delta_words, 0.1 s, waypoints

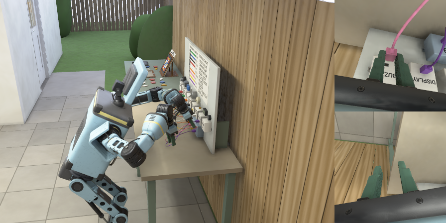R 28 908 1616, 19 98 10, -50 0 87, 30. L 175 969 1954, 49 86 9, -15 -1 99, 19. Base. Camera 1160, 0 41 91, 100 0 0

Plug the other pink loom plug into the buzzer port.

R away 1 L right 14 down 6 near 1 tipaway 0 close 19 B500500500
